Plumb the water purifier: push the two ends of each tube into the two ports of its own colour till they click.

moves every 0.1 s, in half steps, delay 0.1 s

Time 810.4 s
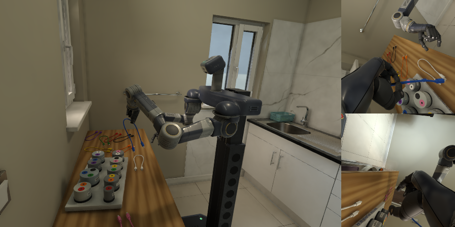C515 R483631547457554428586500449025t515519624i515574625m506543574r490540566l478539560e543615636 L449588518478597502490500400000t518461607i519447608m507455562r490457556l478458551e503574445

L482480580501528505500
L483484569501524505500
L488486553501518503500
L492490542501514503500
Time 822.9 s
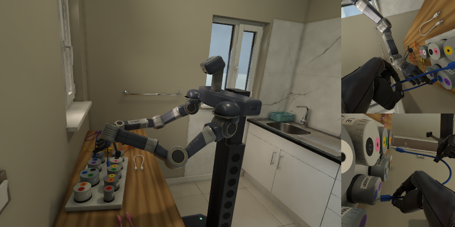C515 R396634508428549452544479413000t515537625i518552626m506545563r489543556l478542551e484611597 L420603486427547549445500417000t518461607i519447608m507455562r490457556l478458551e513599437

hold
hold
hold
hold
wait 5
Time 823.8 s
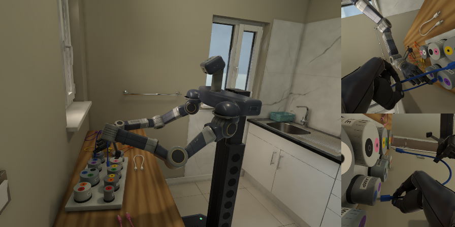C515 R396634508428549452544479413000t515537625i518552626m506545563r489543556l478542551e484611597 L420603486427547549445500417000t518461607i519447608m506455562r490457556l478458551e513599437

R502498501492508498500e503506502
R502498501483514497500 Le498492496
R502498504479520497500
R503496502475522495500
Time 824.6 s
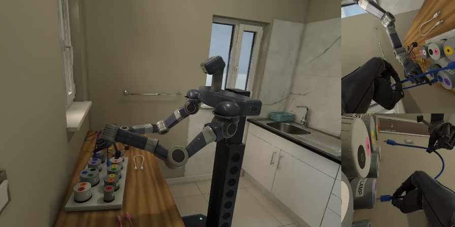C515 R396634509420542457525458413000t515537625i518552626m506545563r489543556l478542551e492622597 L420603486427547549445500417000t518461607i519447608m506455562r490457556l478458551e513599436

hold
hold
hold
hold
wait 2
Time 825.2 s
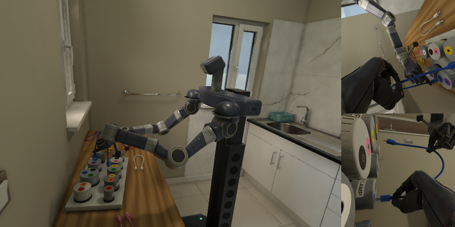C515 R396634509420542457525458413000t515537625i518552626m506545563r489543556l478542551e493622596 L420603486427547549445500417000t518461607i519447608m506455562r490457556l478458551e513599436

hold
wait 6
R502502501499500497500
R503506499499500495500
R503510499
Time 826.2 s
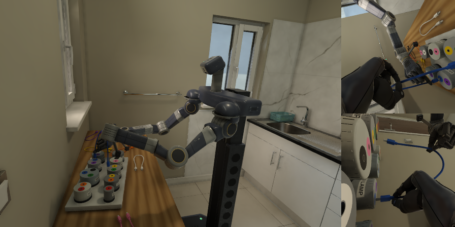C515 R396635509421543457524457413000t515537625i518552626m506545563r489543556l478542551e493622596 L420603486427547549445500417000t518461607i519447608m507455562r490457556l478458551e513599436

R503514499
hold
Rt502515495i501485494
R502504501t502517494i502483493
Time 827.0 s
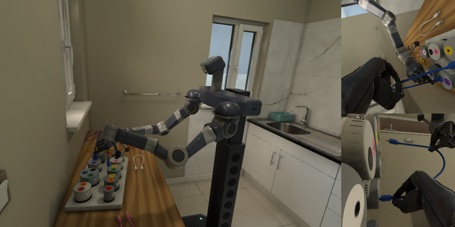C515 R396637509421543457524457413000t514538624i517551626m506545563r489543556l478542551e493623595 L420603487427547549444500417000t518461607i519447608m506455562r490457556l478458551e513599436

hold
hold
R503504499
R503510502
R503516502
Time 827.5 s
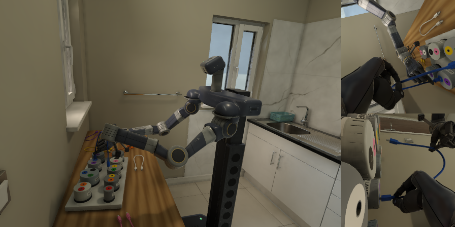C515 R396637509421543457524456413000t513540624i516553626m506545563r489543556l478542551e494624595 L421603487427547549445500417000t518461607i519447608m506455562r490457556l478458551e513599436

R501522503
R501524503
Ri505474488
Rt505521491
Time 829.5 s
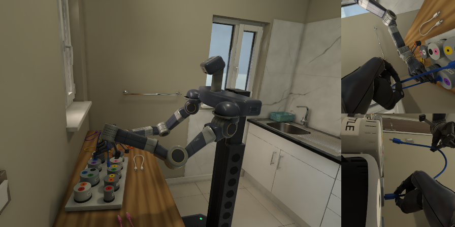C515 R395640510421544457524456413000t512539623i517559626m506544568r490542559l478540554e494624594 L420603486427547549444500417000t518461607i519447608m506455562r490457556l478458551e513599436

R507494500521500503500t504484502i497509498m500500505
R506488497528498504500t501494501i499505499m500499504r500500502
R506488494535498504500t500499500i499501500r500500502l500500501e457434531
R507490492536498505500t499502500i500499501e450416531
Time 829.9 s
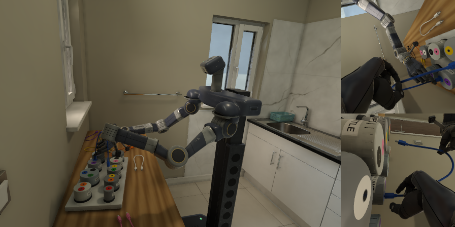C515 R396640510420548464525472407015t516525625i515567625m506544574r490541563l479539559e491620598 L420603487427547549445500417000t518461607i519447608m507455562r490457556l478458551e513599436

R506490494536500505500r500500502e450408522
R507492495530500504500r500500502e457416507
R507492495524500502500t500501500e466430499
R506496497513500501500e481462493
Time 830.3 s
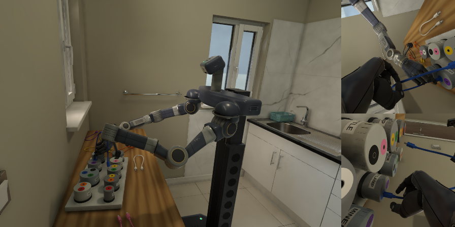C515 R397638509419554476526496404013t515527625i515566625m506544574r490541565l478539559e481601604 L420603487427547549445500417000t518461607i519447608m507455562r490457556l478458551e513599436

Rr500499501
hold
R502498501l501501500
Rt500504500i501495500
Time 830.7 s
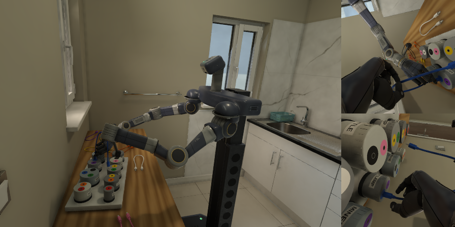C515 R397638509419554478526500403012t515528625i515566625m506544574r490540566l478539559e479596604 L420603487427547549445500417000t518461607i519447608m506455562r490457556l478458551e513599436

R500498500t500505500l501500500
R498496499t500505500i501495500
Rt500505500i500495500
Rt500505500i500495500
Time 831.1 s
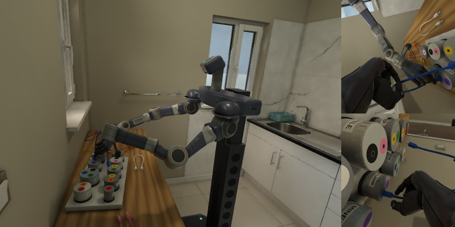C515 R396638509419554478526500403005t515533625i516561626m506544574r490540566l479539559e479596603 L420603487427547549445500417000t518461607i519447608m506455562r490457556l478458551e513599436

Rt500505500i500495500
Rt500505500i501494500
Rt500505500i500499500
Rt500505500
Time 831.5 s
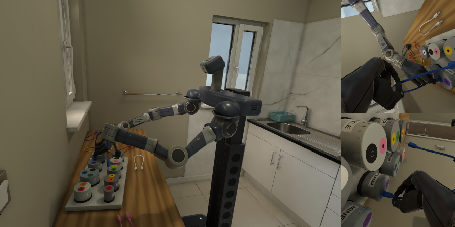C515 R397638508419554478526500403000t515538625i516557626m506544574r490540566l479539559e479596603 L420603486427547549445500417000t518461607i519447608m507455562r490457556l478458551e513599436

Rt500507500
Rt500507499
Rt500507499
Rt501507497i502489497m500500499r500501499
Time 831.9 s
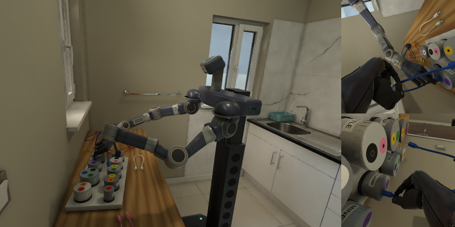C515 R396638509419554478526500403000t515542625i515560627m506544574r490540566l479539559e479596603 L420603487427547549444500417000t518461607i519447608m506455562r490457556l478458551e513599436

Rt501512495i503484495m500500497r500500497l500500498
Rl501500497
Rm500500497r500500497
Ri502486495m500500497r500500497l501501497
Rt501513495m500500497r500500497
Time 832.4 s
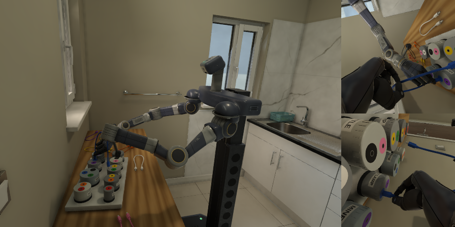C515 R396638509419554478526500403000t516541625i516558626m506544572r490540563l479539557e479596603 L420603486427547549445500417000t518461607i519447608m507455562r490457556l478458551e513599436

R503504502t501514495i502485495m500500497r500500497l500500498
R503510502m500500497r500500497l500500498
R502516504t501516494i503483494m500500497l500500498
R501522505t501518493i503481493m500500497r500501497l500501498
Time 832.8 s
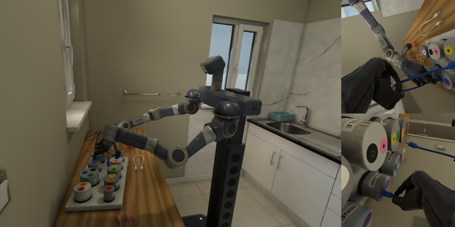C515 R396638509419554478526499403000t515541625i516558626m506544567r490540560l479540554e479597603 L421603486427547549445500417000t518461607i519447608m507455562r490457556l478458551e513599436

R500522504t503520492i504479491m500500497l500501498
Rt504522491i505476490m500500497
Rt504524490i505474489m500501498r500501499l500501499
Rm500501498l500501499
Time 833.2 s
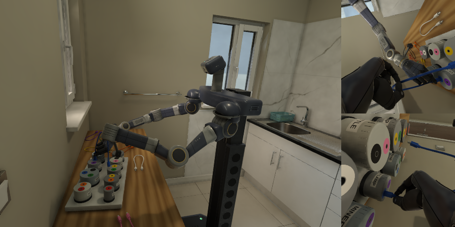C515 R396639509418553478526499403000t513542624i516558626m506544564r490541557l478541552e480599603 L421603486427547549444500417000t518461607i519447608m507455562r490457556l478458551e513598436

Rr500501499
R502520504r500501499
R501528505
R500532507
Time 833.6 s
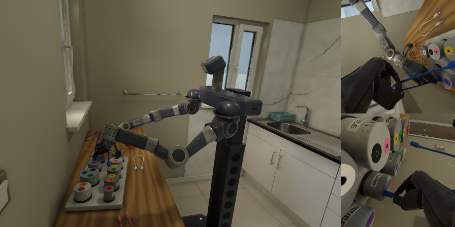C515 R396640509418553477526499403000t511543624i515559627m506545563r490542556l478542551e480600603 L421603486427547549444500417000t518461607i519447608m507455562r490457556l478458551e513598436

R499534509i505473488r499501500
R497534512
R496532519
R496532519
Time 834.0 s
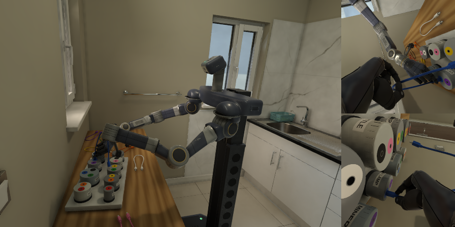C515 R396640510418552477526498403000t508545623i515561627m506545563r490542556l478542551e481602602 L421603486427547549445500417000t518461607i519447608m507455562r490457556l478458551e513598436

hold
R496532514506500497500
hold
hold
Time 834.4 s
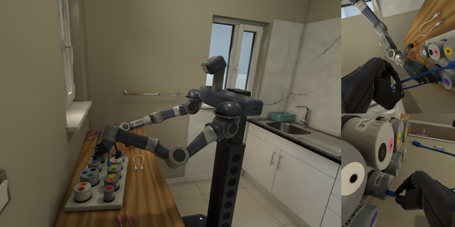C515 R396640510418552476527498404000t508546623i515562627m506545563r490543556l478542551e482603603 L421603486427547549445500417000t518461607i519447608m506455562r490457556l478458551e513598436

R499524509
R501514503e489480498
R502502497
R505490491
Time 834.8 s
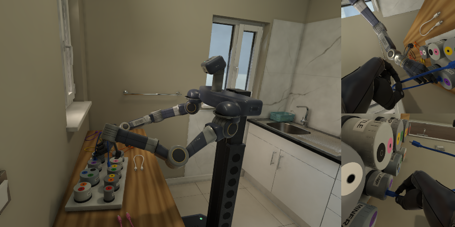C515 R396640510419553477526499403000t509546623i515561627m506545563r490543556l478542551e480600603 L420603487427547549444500417000t518461607i519447608m506455562r490457556l478458551e513598436

R505488491
R506490494
hold
Rt506518493i504475490
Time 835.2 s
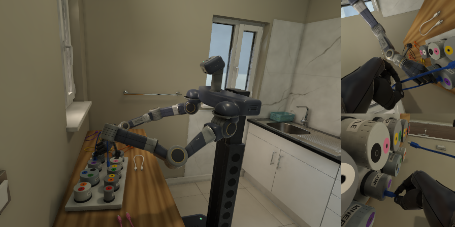C515 R396639509419554478526500403000t511545624i517560627m506545562r490543556l478542551e479597603 L420603487427547549444500417000t518461607i519447608m506455562r490457556l478458551e513599436

R504494498t505512496i502481494r500501499
Rt505510496i503483494m500500501r500501500
Rt505499499i502493497m500499505r500498502l500499501
Rt504486500i500506498m500498510r500499505l501498506
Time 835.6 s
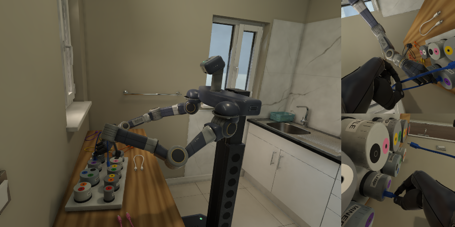C515 R396639509419554478526500404000t512543624i516558627m507545563r490543556l478542551e479597603 L420603487427547549445500417000t518461607i519447608m506455562r490457556l478458551e513599436

Rt502482500i498512499m500499506r500498506l501497506
Rt501482500i498513500l501499507
Rt500490500i499508500m500500502r500500502
Rt500497500m500499503r500500502l500501503
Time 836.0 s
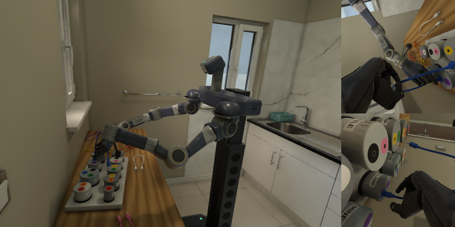C515 R396638508419554478526500404017t515524624i515569626m507544570r490541562l479539558e479597603 L420603486427547549445500417000t518461607i519447608m506455562r490457556l478458551e513599436

Rr500500502l500500502
R515494502m500500502r500500502l501500502
R541484510r500500502
R562468517e501436547 L501498503500498500500
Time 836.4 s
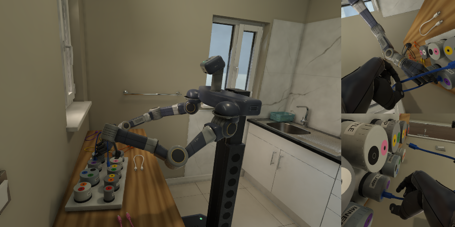C515 R398638509419554478526500404018t515524624i515570625m507543573r490541565l479539560e479596604 L420603486427547549444500417000t518461607i519447608m506455562r490457556l478458551e513599436

R570454519r500499501l500500499e497402545 L496496507499488495500
R573446521e506402542 L490496513497480489500
R577436519e521448544 L481496517496468484500
R577428514499500495500e528482544 L475496523494460478500
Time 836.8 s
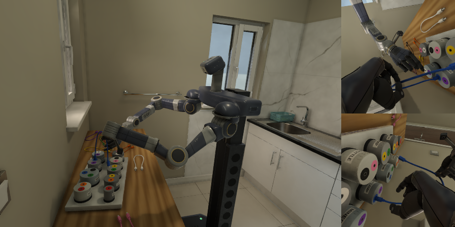C515 R415626514419554478527501404018t515524624i515570625m507543574r490540566l479539560e482576617 L417603488424554537457502410000t518461607i519447608m507455562r490457556l478458551e513598436

R572430507500496484500e522480534 L474494524495458476500
R567440495502488473500e508474514 L473496523497458477500
R552460477502480460500e491498488 L471496522494458478500
R538480462503476451500 L471498522494458478500
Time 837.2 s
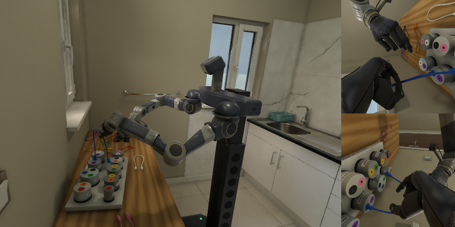C515 R429614513432568473533496406018t515524624i515570625m507543574r490540566l479539560e484573621 L411603493428568511488503401000t518461607i519447608m506455562r490457556l478458551e509593438

R528488459500476452500 L476494518495462481500
R522496466500480461500 L482498515497470485500
R514496480500490477500 L491496508499482490500
hold
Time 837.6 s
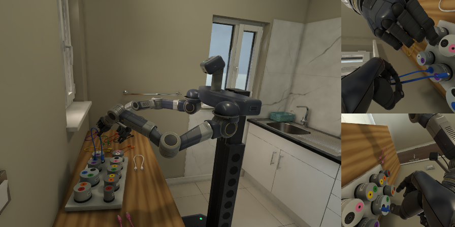C515 R434613506457583465544485411018t515524624i515570625m507543574r490540566l479539560e480578614 L406603496435576494509500400000t518461607i519447608m506455562r490457556l478458551e506587442

R504498500500500500500
hold
hold
hold
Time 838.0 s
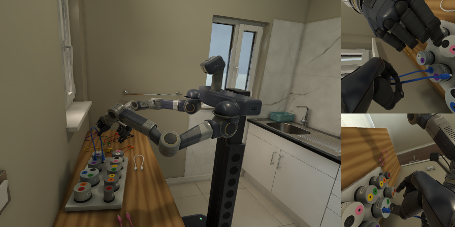C515 R435613506459584465544484411018t515524624i515570625m507543574r490540566l479539560e479578613 L406603496436577493511500401000t518461607i519447608m507455562r490457556l478458551e505586443

hold
hold
R503500499 L505498499
hold
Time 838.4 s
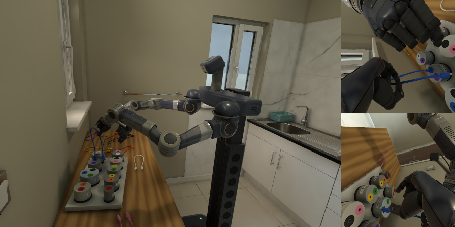C515 R434613506459584465543484411018t515524624i515570625m507543574r490540566l479539560e479578613 L406603496436577493511500401000t518461607i519447608m506455562r490457556l478458551e505586443

L504500500
hold
hold
R489512491496502507500t500496500i500504500
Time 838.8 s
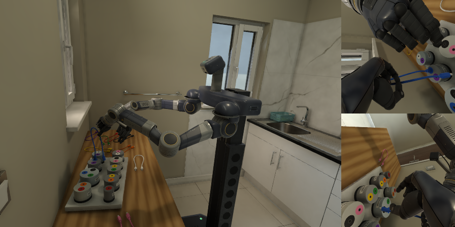C515 R434613506458584465543484411018t515524624i515570625m507543574r490540566l479539560e479579613 L407603496436577493511500401000t518461607i519447608m506455562r490457556l478458551e505586443

R473528482492502514500e496528486
R463536476489504519500i500503500
R458538476488504521500
R458540476487504523500
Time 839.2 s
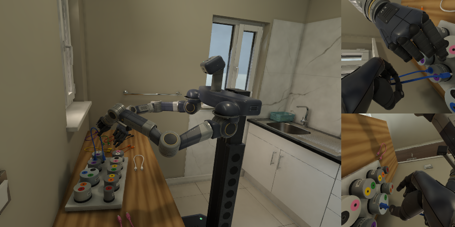C515 R426621501448575460543483411024t515520624i515574625m507543574r490540566l479539560e479587610 L406603496436577493511500401000t518461607i519447608m506455562r490457556l478458551e505586443

R460536477488504521500
R464530479491504516500
R468524479494502510500e496528467
R472518481
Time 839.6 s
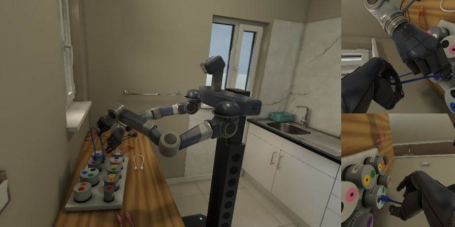C515 R417627496438566457543482412024t515520624i515574625m507543574r490540566l479539560e479597604 L407603496436577493511500401000t518461607i519447608m506455562r490457556l478458551e505586443

R476514482
R486508488
hold
hold
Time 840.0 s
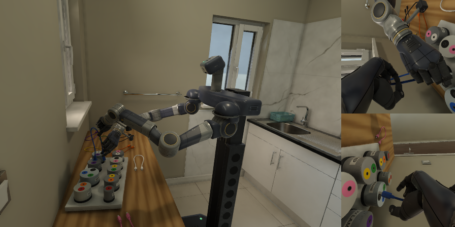C515 R413630494438565456544482412024t515520624i515574625m507543574r490540566l479539560e478598600 L406603496436577493511500401000t518461607i519447608m506455562r490457556l478458551e505586443

hold
hold
R502498501
R502496501
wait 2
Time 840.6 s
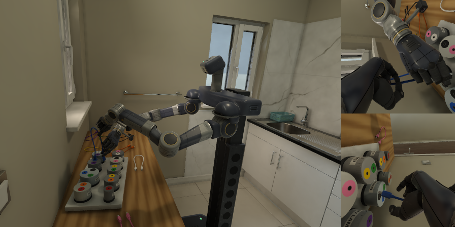C515 R413629494438565456543482412024t515520624i515574625m507543574r490540566l479539560e478598600 L407603496436577493511500401000t518461607i519447608m506455562r490457556l478458551e505586443

R503498499
hold
Rt500505500i500497500
R500500500t500506500i500496500
R500502500i500496500
Rt500505500i500496500
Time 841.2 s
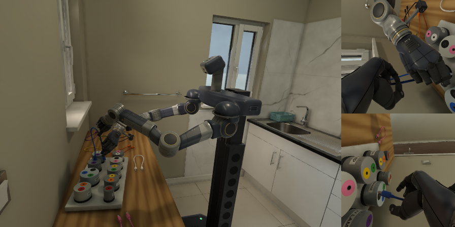C515 R413629494438565456544482412019t515523624i515572625m507543574r490540566l479539560e478598600 L407603496436577493511500401000t518461607i519447608m506455562r490457556l478458551e505586443

R503500499t500504500i500496500
Rt500504500i500496500
R503498499t500504500i500496500
Rt500504500i500496500
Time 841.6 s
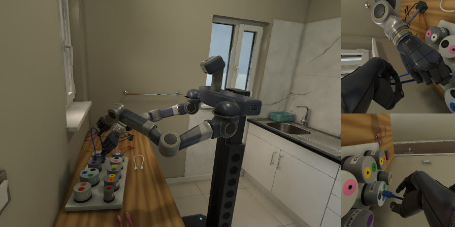C515 R413630494438565456544482412012t515528624i515568625m507543574r490540566l479539560e478599599 L407603496436577493511500401000t518461607i519447608m507455562r490457556l478458551e505586443

Rt500504500i500496500
Rt500504500i500496500
Rt500504500i500496500
Rt499504500i500496500
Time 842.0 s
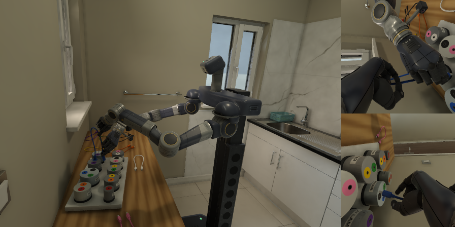C515 R413630494438565456544482412005t515533624i515563625m507543574r490540566l479539560e478599599 L407603496436577493511500401000t518461607i519447608m506455562r490457556l478458551e505586443

Rt500504500i501495500
Rt500504500i501495500
Rt500505500i500495500
Rt500505500i500495500
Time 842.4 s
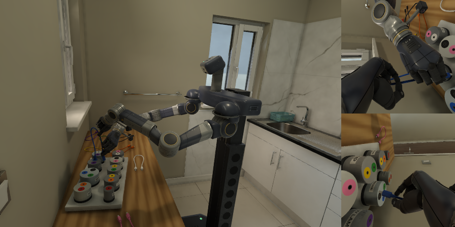C515 R413630494438565456544482412000t515538625i516557626m507543574r490540566l479539560e478599599 L407603496436577493511500401000t518461607i519447608m507455562r490457556l478458551e505586443

Rt500505500i500499500
Rt500507499
Rt500507499
Rt500507499
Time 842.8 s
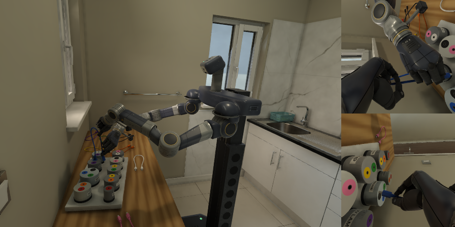C515 R413630494438565456543482412000t515540625i516558626m507543574r490540566l479539560e478599599 L407603496436577493511500401000t518461607i519447608m506455562r490457556l478458551e505586443

Rt501507497i502490497
Rt502511495i503484495m500500497r500500497l500500497 Li506524479
Rl501500497 Lt502481486i504517486m500501503r500501502l500501501
Rm500500497r500500497 Lt500497496i500500496m500502507r500501504l501502505
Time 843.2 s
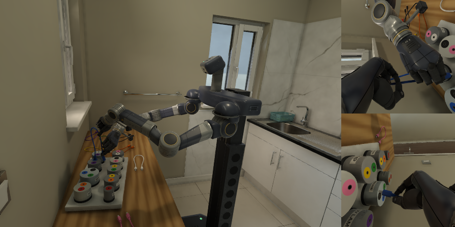C515 R413630494438565456543482412000t515542625i516558626m507543573r490540565l479539559e478599599 L407603496436577493511500401000t518461607i519447608m506455562r490457556l478458551e505586443

Rm500500497r500500497l501501497 Lt499511500i498487499m500500508r500503507l501503506
Rm500500497 Lt499514501i498484499m500500509r500502508l501501507
Rt501514495i502485495m500500497r500500497 Lt499516502i498485501
Rm500500497r500501497l500500498 Lt499507500i499494501
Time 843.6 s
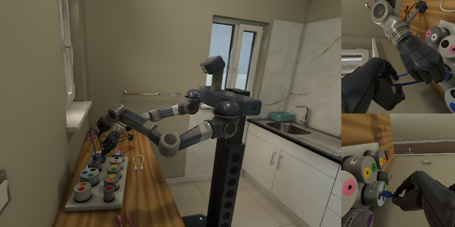C515 R413630494438565456544482412000t516541625i517556626m507543569r490540561l479540555e478599599 L406603496436577493511500401011t517471607i517434607m507456572r490460564l479461558e505586443

Rm500500497l500500498 Lt500501499l500500501
Rm500500497r500501497l500500498 L507496500i500501500r500500501
Rt500513496i501488496m500500497l500501498 L522476499i500501500
Rm500501498r500501498 L539460492t500499500
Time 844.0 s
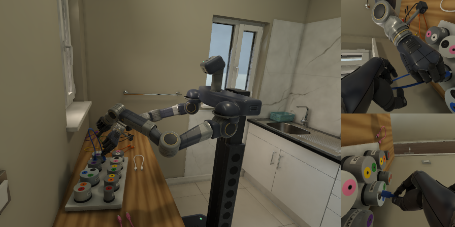C515 R413630494438565456544482412000t516541625i517555626m507543565r490541558l479540553e478599599 L407603496436577493511500401017t517475607i517431608m507456574r490460566l479461559e506586442

L544462463
R502498497501502503500i501488495m500501499r500501499l500501499 L543480430e532504449
R489496480501506510500m500501499r499502499 L530508411501504503500e539518449
R476494461503510518500 L519532407500508507500
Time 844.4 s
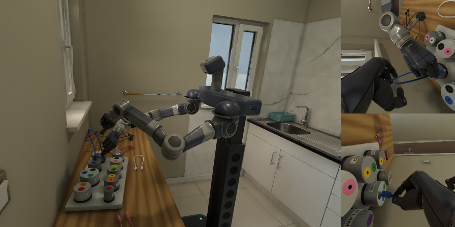C515 R412630494437565457543483411000t515541625i516555626m507544563r490542556l478541551e478599599 L415596488436576493511500401015t517474607i517432608m507456574r490460566l479461559e510586434

R464494447504516525500 L507554412499510509500
R456494440502518529500t501513495i502486495 L499570421500512512500
R460498445501514522500e483484437 L495578428499514513500
R466502455501508514500t502516494i503483494e489494438 L496576431498514515500
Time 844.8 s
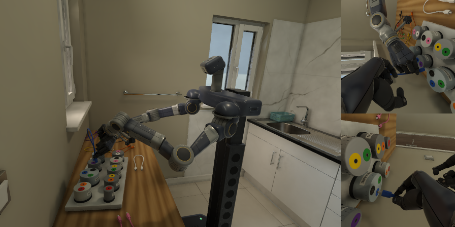C515 R404629484424554465536491407000t515542625i516556626m507545563r490543556l478542551e474595590 L416607469431572498503501400015t517474607i517432608m507456574r490460566l479461559e519596427

R469508461t502518493i503481493 L496566438499512513500
R476510470t502516494i503484494 L497554452498510511500
R488508484t501512496i502488496 L499530474499506506500
L501508494
